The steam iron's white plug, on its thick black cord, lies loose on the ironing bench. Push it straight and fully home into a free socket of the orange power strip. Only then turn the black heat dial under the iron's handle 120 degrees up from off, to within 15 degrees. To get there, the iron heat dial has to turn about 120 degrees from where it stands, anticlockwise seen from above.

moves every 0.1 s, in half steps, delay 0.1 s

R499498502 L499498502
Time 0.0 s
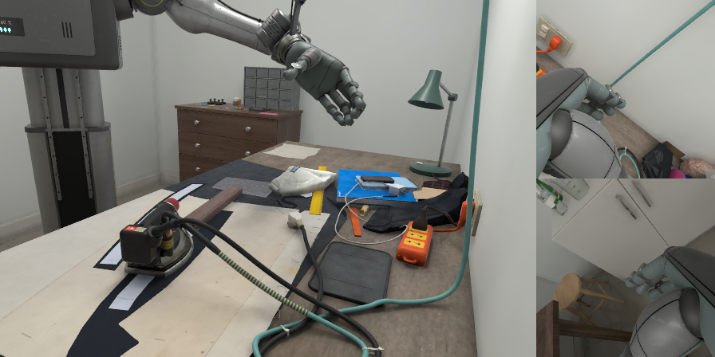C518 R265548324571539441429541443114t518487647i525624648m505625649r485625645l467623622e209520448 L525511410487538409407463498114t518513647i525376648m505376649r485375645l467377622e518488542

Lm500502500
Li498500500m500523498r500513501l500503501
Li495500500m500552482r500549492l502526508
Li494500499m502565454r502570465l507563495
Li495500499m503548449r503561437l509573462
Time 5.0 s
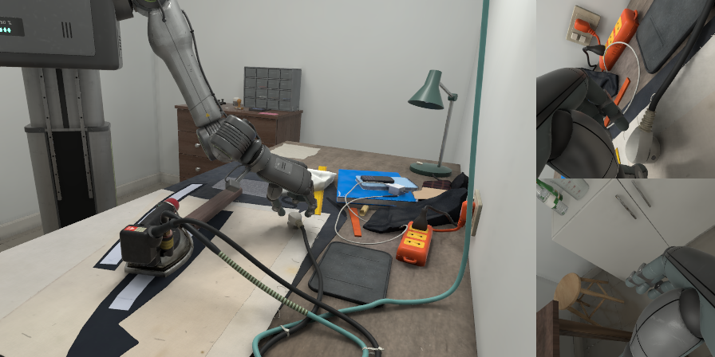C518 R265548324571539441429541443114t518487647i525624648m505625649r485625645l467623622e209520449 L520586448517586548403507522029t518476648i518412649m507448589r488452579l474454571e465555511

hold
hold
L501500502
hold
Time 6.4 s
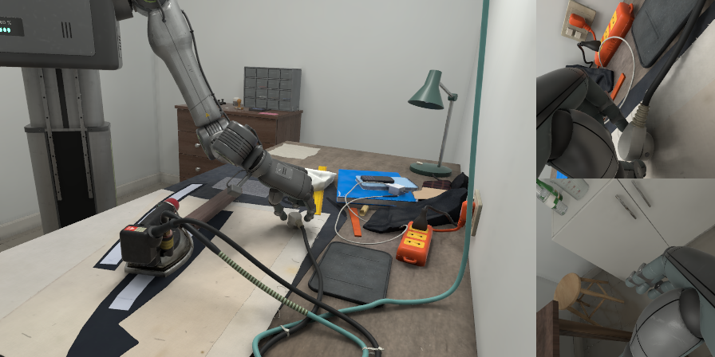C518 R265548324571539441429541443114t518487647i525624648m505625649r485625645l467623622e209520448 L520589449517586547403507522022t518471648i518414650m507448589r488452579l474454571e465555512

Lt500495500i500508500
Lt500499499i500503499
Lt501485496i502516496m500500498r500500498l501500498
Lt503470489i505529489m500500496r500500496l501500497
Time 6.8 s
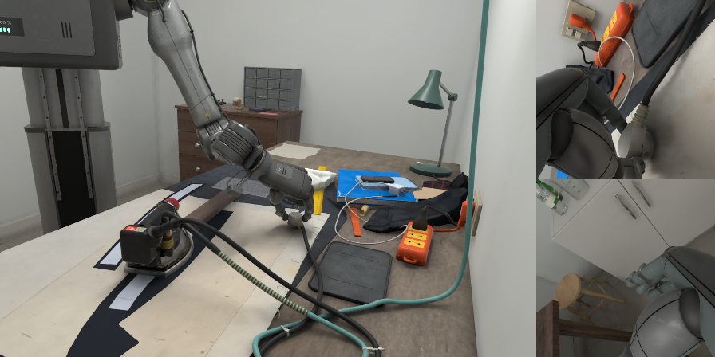C518 R265548324571539441429541443114t518487647i525624648m505625649r485625645l467623622e209520449 L520588449517586547403507522017t518468648i518420650m507448589r488452579l474454571e465555512

Lt504460483i506538483
L501498504t504461484m500500496r500500496l501499497
Li505538483m500500496r500500497l501499497
Lr500500497
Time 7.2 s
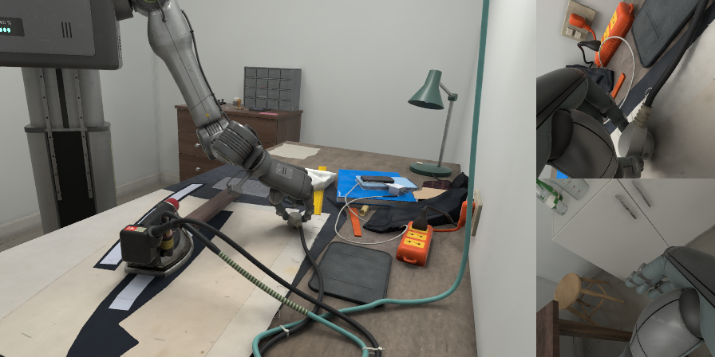C518 R265548324571539441429541443114t518487647i525624648m505625649r485625645l467623622e209520448 L520588449517586547403507521013t517466648i521422649m507448584r488452574l475453568e465555512

Lt507462484m500500496r500500497l500500497
hold
Li507536484m500500496r500499497l500500497
hold
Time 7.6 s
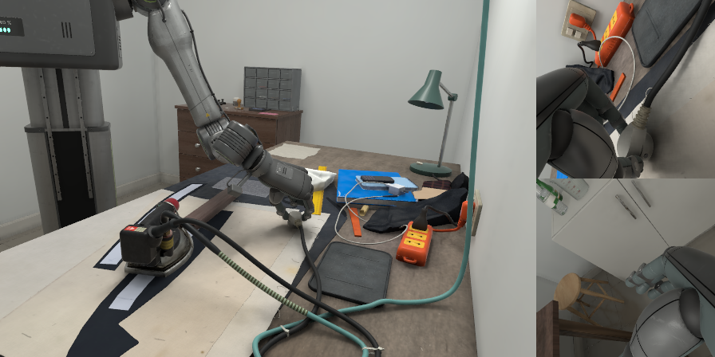C518 R265548324571539441429541443114t518487647i525624648m505625649r485625645l467623622e209520449 L520588449517586547403507521014t518466648i518422649m507448579r488452571l475453564e465555512

L501496502m500500497r500499497l500499497
L502474501498506501500t505461484m500499497
L508450500496512501500r500499498
L534432488496524501500l500499499
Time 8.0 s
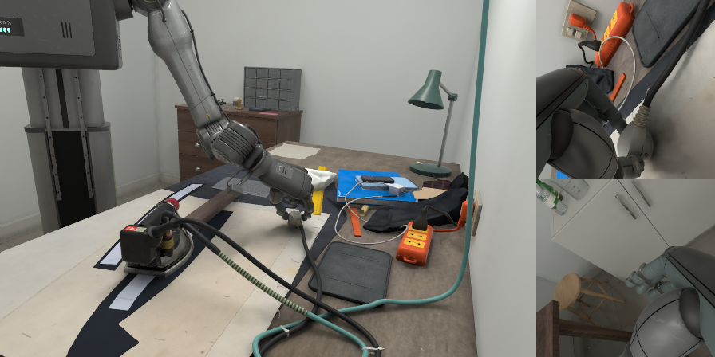C518 R265548324571539441429541443114t518487647i525624648m505625649r485625645l467623622e209520448 L520587449517587547403507523014t518466648i518422649m507447575r489451568l474452561e466554513

L565430472498534501500
L593440457498538501500r499498499
L613452445500536500500
L622460440498532501500
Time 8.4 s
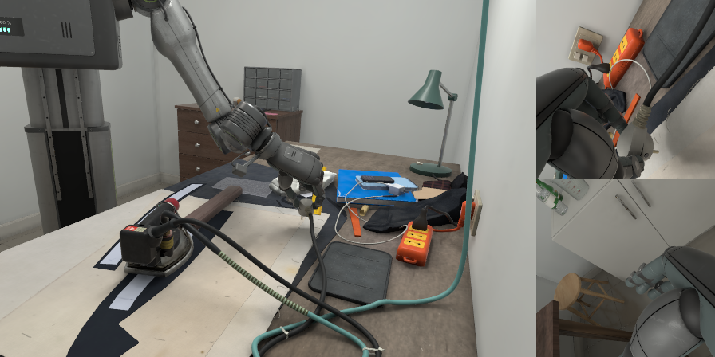C518 R265548324571539441429541442114t518487647i525624648m505625649r485625645l467623622e209520449 L530577444524587543408507539014t518466648i518422649m507447575r488450567l474451561e480547514

L624462439498530501500
L624462439498528501500
L624464439498528501500
L626464439498528499500
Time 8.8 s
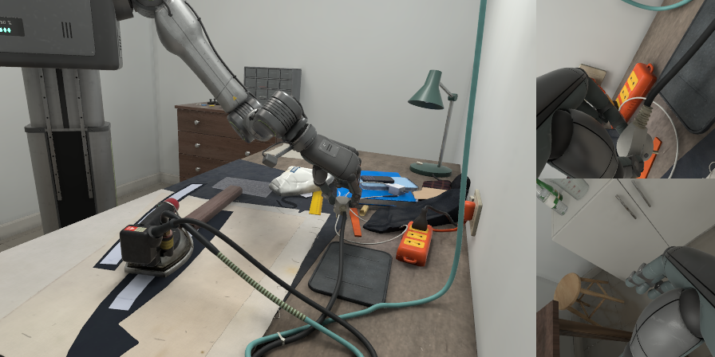C518 R265548324571539441429541443114t518487647i525624648m505625649r485625645l467623622e209520449 L550571434530587539415506553014t517466648i518422649m507447575r488449567l474451561e493536509

L626468439498528499500
L626476439498532499500
L620490442498534499500
L599516453498530499500
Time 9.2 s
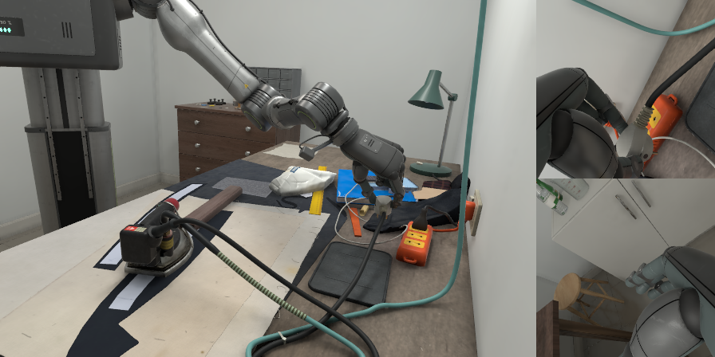C518 R265548324571539441429541443114t518487647i525624648m505625649r485625645l467623622e209520449 L567567425535587535423505564014t517466648i518422649m507447575r488449567l474451560e500528504

L570536468498522499500
L537538484
hold
hold
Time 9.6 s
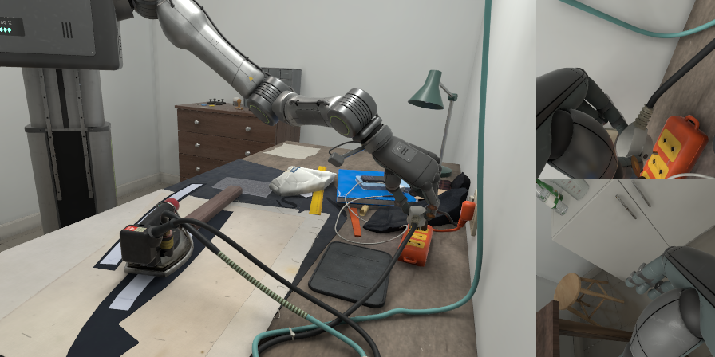C518 R265548324571539441429541443114t518487647i525624648m505625649r485625645l467623622e209520449 L581572418539587529433505574014t517466648i518422649m507447575r488449567l474451560e503524497

L499502502498502499500
hold
hold
hold
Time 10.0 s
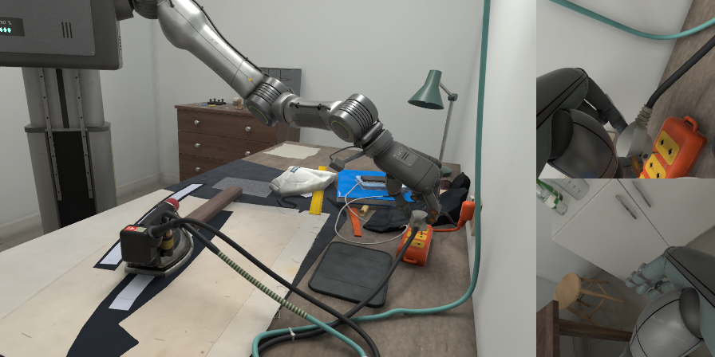C518 R265548324571539441429541443114t518487647i525624648m505625649r485625645l467623622e209520449 L581573418540587528434506575014t517466648i518422649m507447575r488449567l474451560e503525498

hold
hold
hold
hold
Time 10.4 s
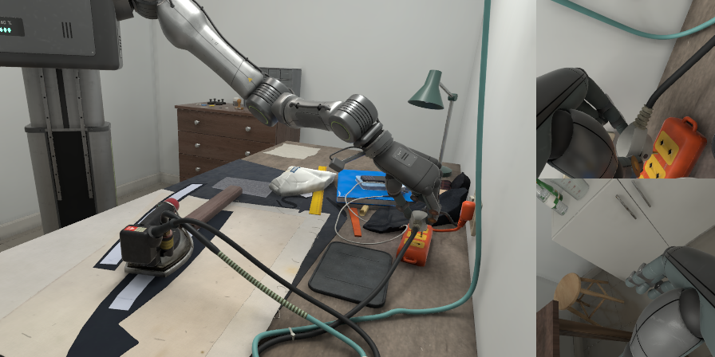C518 R265548324571539441429541443114t518487647i525624648m505625649r485625645l467623622e209520449 L581573418540587528434506575014t517466648i518422649m507447575r488449567l474451560e503525498

L501510502495496504500
L501522502490494507500
L501530502490494509500
L500530500
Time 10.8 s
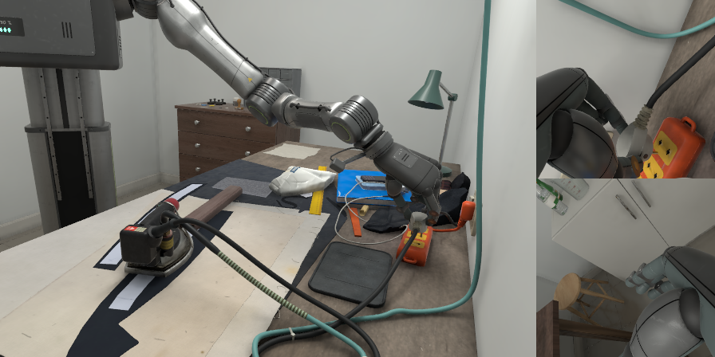C518 R265548324571539441429541443114t518487647i525624648m505625649r485625645l467623622e209520449 L581574418538588527433507574014t517466648i518422649m507447575r488449567l474451560e503525498

L500530500
L498528501t507461484l500499500
L498522501498500501500
L498516501
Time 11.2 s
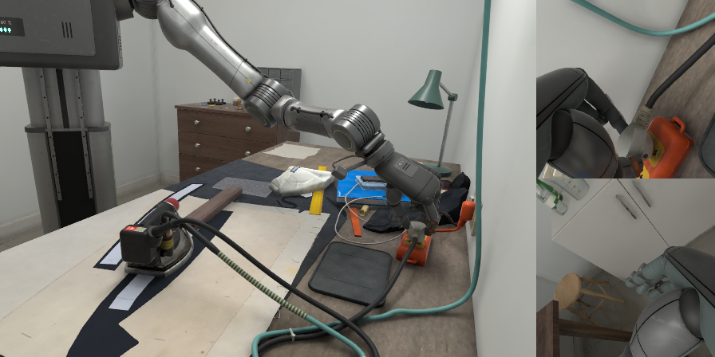C518 R265548324571539441429541443114t518487647i525624648m505625649r485625645l467623622e209520449 L581580417535590525431506572014t517466648i518422649m507447575r488449567l474450560e501526497

L499512502
L497512503
L495516504501500502500
L495520506501500504500
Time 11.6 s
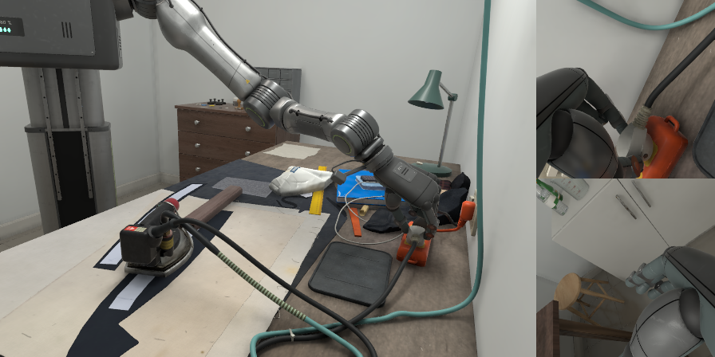C518 R265548324571539441429541442114t518487647i525624648m505625649r485625645l467623622e209520449 L581581417536590525431507572014t517466648i518422649m507447575r488449567l473450560e501526496

L495524506
L494530506
L494534506502498506500
L494538508t506462484i507538484
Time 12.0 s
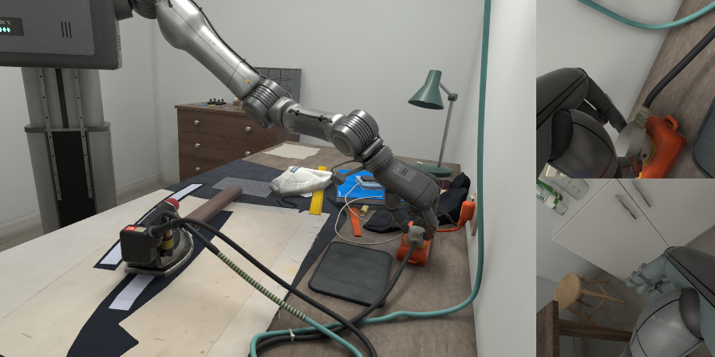C518 R264548324571539441430542442114t518487647i525624648m505625649r485625645l467623622e209520448 L581582417535590525431507572014t516465648i518421649m507447575r488449567l473450560e501527496

hold
hold
hold
hold
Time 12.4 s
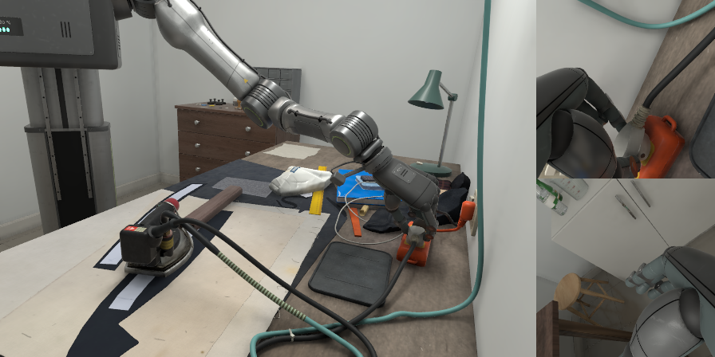C518 R264548324571539441430542443114t518487647i525624648m505625649r485625645l467623622e209520448 L581582417535590525431507572013t514465647i518421649m507447575r488449567l473450560e501527495

hold
L494534508
hold
L494536508
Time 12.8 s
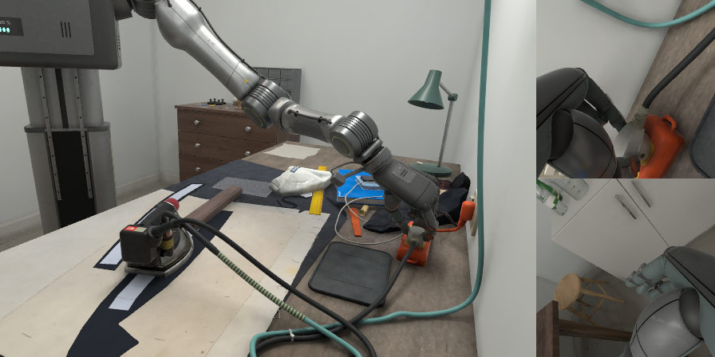C518 R264548324571539441430542442114t518487647i525624648m505625649r485625645l467623622e209520448 L581582417535590525431507572013t514465647i518421649m507447575r488449567l473450560e500527495

L495540510502500508500
L493546512
L491550513503500510500
L491552513
hold
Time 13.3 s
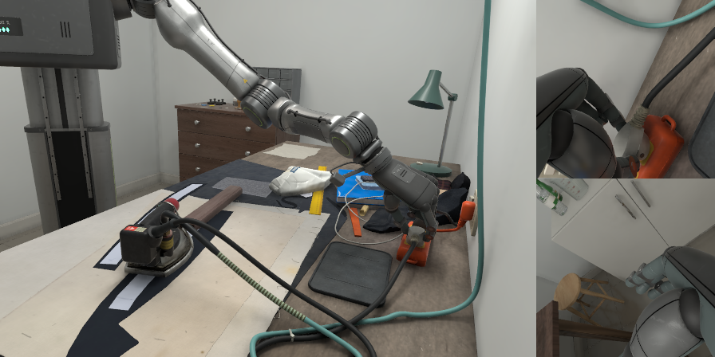C518 R264548324571539441430542443114t518487647i525624648m505625649r485625645l467623622e209520448 L581582418535590525431507572013t513464647i517420649m507447575r488449567l473450560e500527495

hold
L493550511
L495544510504500507500
L494536508
L496530507504500505500
L496522507
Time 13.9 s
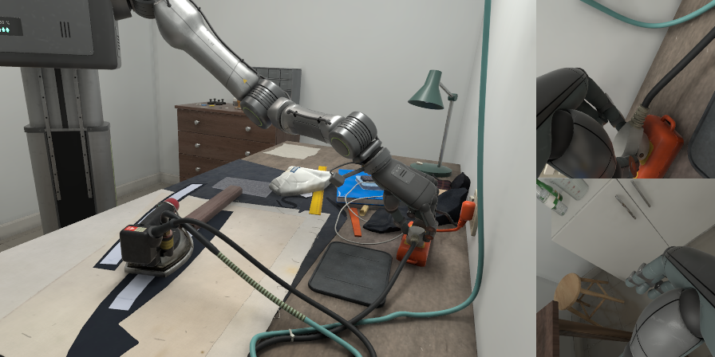C518 R264548324571539441430542442114t518487647i525624648m505625649r485625645l467623622e209520448 L581582418535590525431507572013t513464647i517420649m507447575r488449567l473450560e500527495

L497516505501502504500
L497510503
L499502502501502502500
L498498501
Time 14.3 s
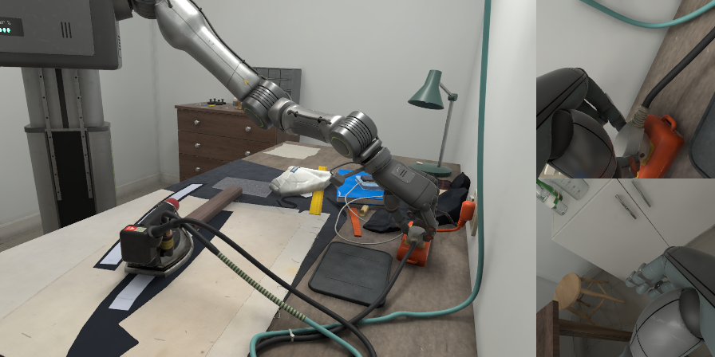C518 R264548324571539441429542443114t518487647i525624648m505625649r485625645l467623622e209520448 L581582418535590525431507572013t514464647i517420649m507447575r488449567l473450560e501527496

L498496501500500500500
hold
hold
hold
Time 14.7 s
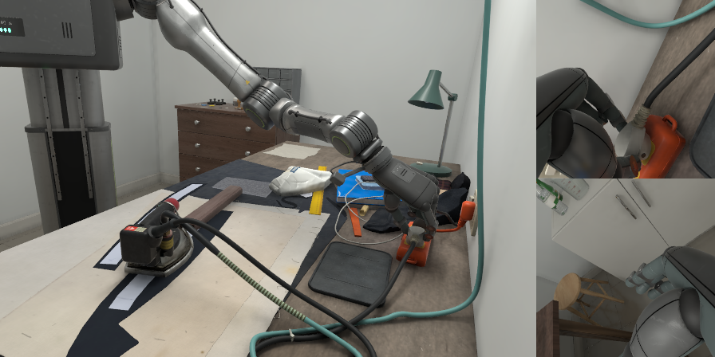C518 R265548324571539441429541443114t518487647i525624648m505625649r485625645l467623622e209520448 L581582418535590525431507572013t515464647i518420649m507447575r488449567l473450560e501527497

hold
Lt504472490i504530489
Lt501490498i501511498
L500498500t500501500i501500500
Li501499500
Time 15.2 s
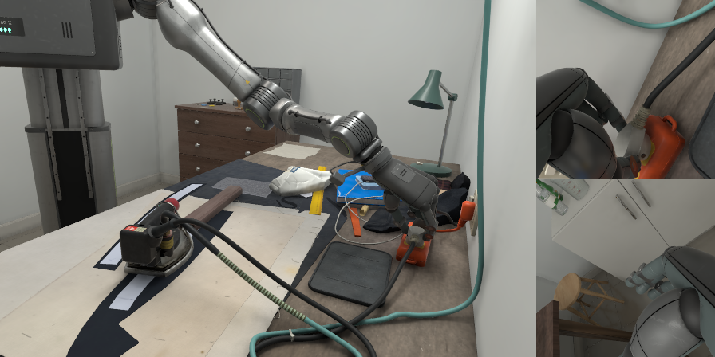C518 R265548324571539441429541443114t518487647i525624648m505625649r485625645l467623622e209520449 L581582417535590525431507572015t514466648i517420649m507447575r488449567l473450560e501527497

Li501499500
Lt501500500i500499500
Lt501502500i500497500
Lt502508500i500493500m500501504r500502503l501502502
Lt503511500i500492500m500502508r500503504l500501503
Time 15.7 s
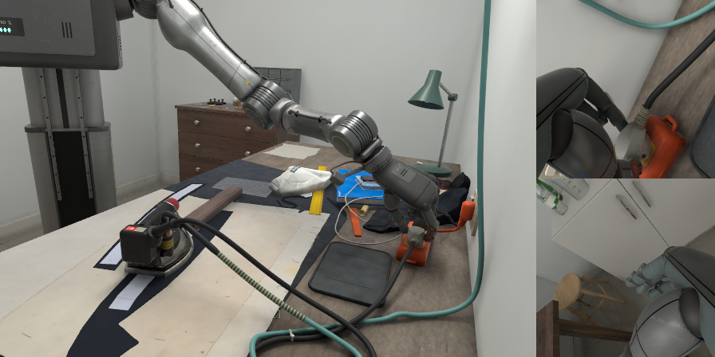C518 R265548324571539441429541443114t518487647i525624648m505625649r485625645l467623622e209520449 L581582417535590525431507572019t515469648i518417649m507447575r488449567l473450560e501527497

Lt502507500i500496500m500502509r500502507l501502506
Lm500500507r500501505l501501504
Li500502500m500499506l502503504
Lr500500502l501501504
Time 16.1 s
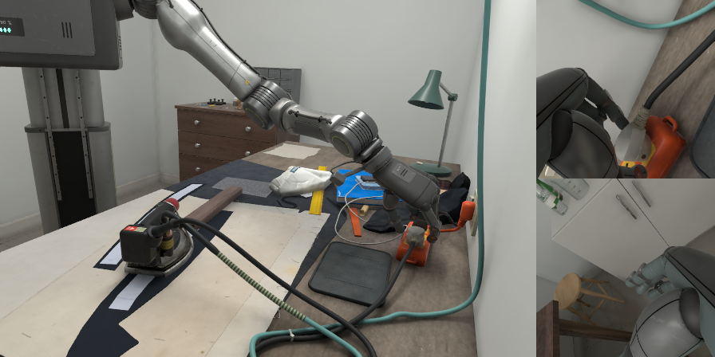C518 R265548324571539441429541443114t518487647i525624648m505625649r485625645l467623622e209520449 L581582417535590525431507572029t517477648i518411649m507449584r488452574l474452566e501527497

Lm500500503r500500502l501501503
Lr500500502l500500502
L499498502r500500502l500500502
Lr500500502
Lr500500502
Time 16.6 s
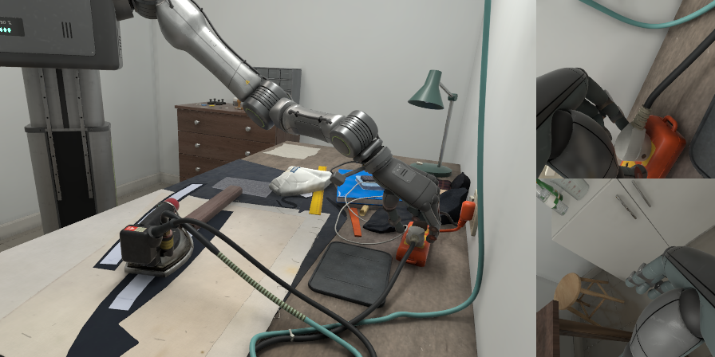C518 R265548324571539441429541443114t518487647i525624648m505625649r485625645l467623622e209520449 L581582417535590525431507572029t517477648i518412649m507448588r488452578l474454571e501527497

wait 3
R499490502e503496497 L499490502e498492494
R499478502e503482497 L499478502e498478494
R499458502e503464497 L499458502e498460494
R499442502e501448496 L501442502e501446496
R499428502e498436492 L501428502e503438497
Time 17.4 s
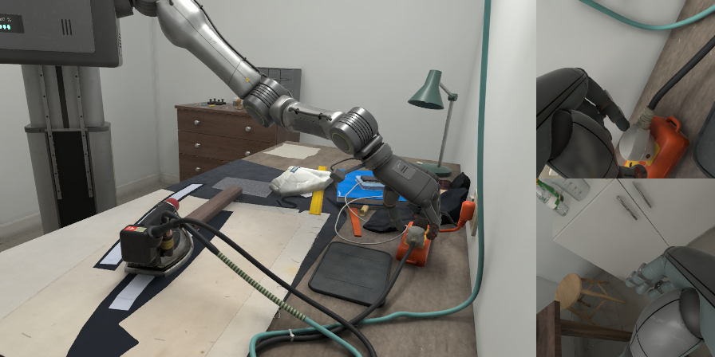C518 R265545324571539441429541443114t518487647i525624648m505625649r485625645l467623622e208517449 L581579417535590525431507572029t517477648i518412649m507448588r488452578l474454571e501524497

R499430502e498438494 L500430500e503438497
R501434502e501442496 L498434501e501440496
R500440500e503444497 L498438501e501442496
R500442500e503446497 L498440501e499442496
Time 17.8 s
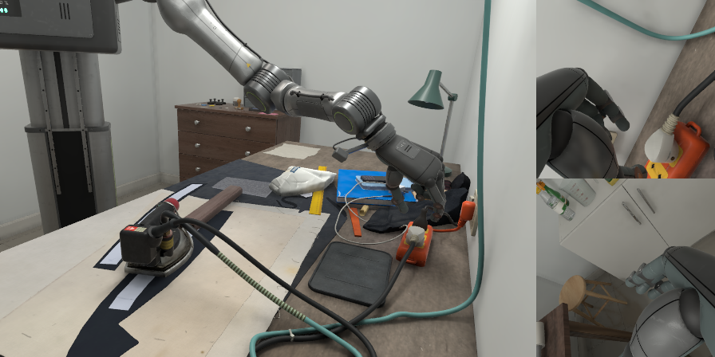C518 R265534324571539441429541443114t518487647i525624648m505625649r485625645l467623622e208505448 L581567417535590525431507572029t517477648i518412649m507448588r488452578l474454571e501512497

R498442501e503446497 L499442502e499442496
R499442502e504446499 L499442502e498442494
R499440502e504444499 L499440502e498440494
R499444502e506448500 L499444502e498442492
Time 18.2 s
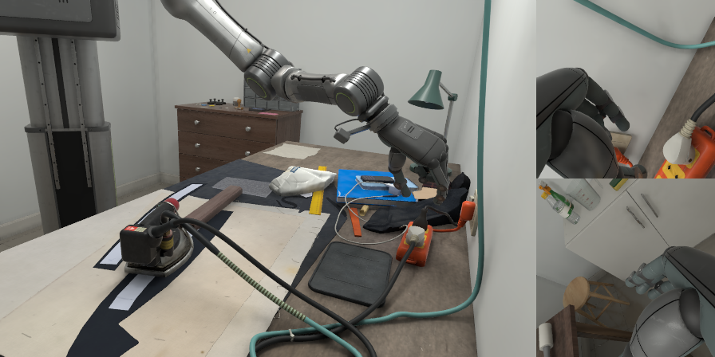C518 R265524324571539441429541443114t518487647i525624648m505625649r485625645l467623622e208495448 L581558417535590525431507572029t517477648i518412649m507448588r488452578l474454571e501503497

R499456502e509458501 L499456502e495448491
hold
hold
L501494502
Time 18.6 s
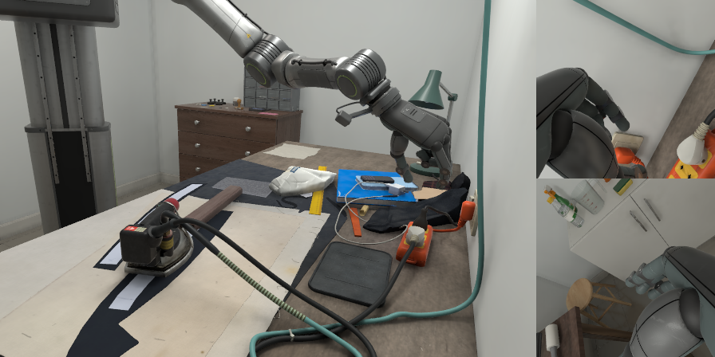C518 R265518324571539441429541443114t518487647i525624648m505625649r485625645l467623622e209490449 L581552417535590525431507572029t517477648i518412649m507448588r488452578l474454571e501497497

hold
hold
L465496502499512498500t501503501i500496500
L429498501501524496500t501507501i500492500
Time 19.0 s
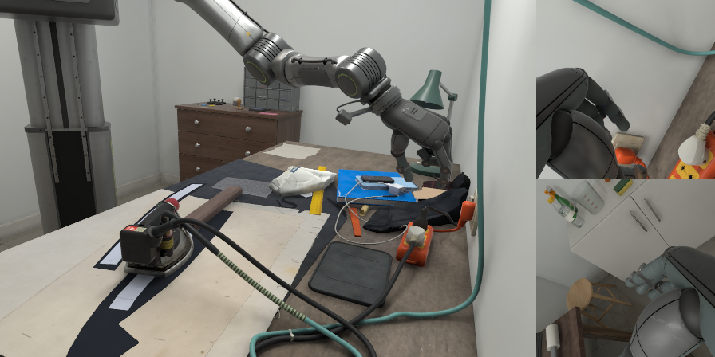C518 R265518324571539441429541443114t518487647i525624648m505625649r485625645l467623622e209490449 L581552417535590525431507572029t517477648i518412649m507448588r488452578l474454571e501497497

R499496502 L380500499500540494500t500510500i499490500
L351498499500550492500t500510500i500491500
L330500499500558492500i500494500
L320500499500560492500t500503500
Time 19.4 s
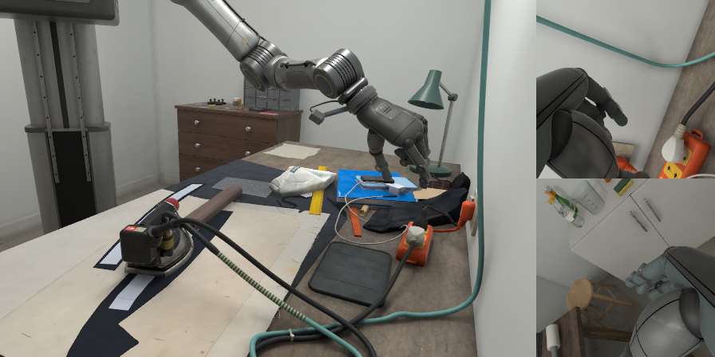C518 R265518324571539441429541443114t518487647i525624648m505625649r485625645l467623622e209490449 L567552417542589519444509583043t518486648i518402649m507448588r488452578l474454571e497502507

L318502499500562492500
L317502497500562492500
L320502499500562492500
L320500499500562492500
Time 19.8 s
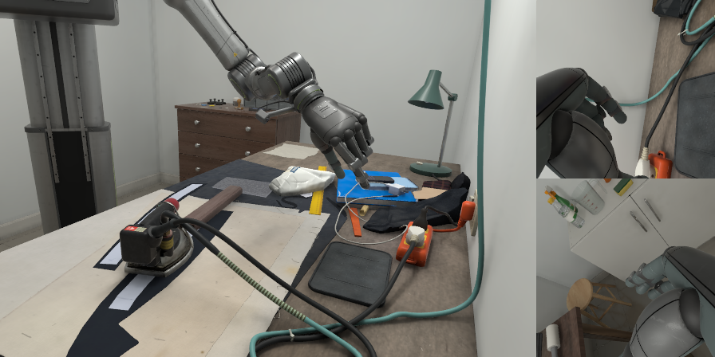C518 R265518324571539441429541443114t518487647i525624648m505625649r485625645l467623622e209490449 L536552416551586501479511597047t518489648i518399649m507448588r488452578l474454571e483513524

L320502500500562492500
L320502500500562492500
L322502500498562492500
L324500499498562492500
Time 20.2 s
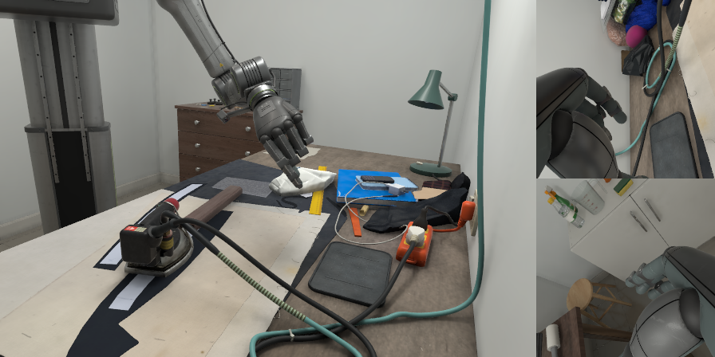C518 R264518324571539441429541443114t518487647i525624648m505625649r485625645l467623622e209490448 L508552415554583484512511599047t518489648i518399649m507448588r488452578l474454571e468521532

L324500497498562492500
L325500497500562492500
L325500497500562492500
L325500497500562492500
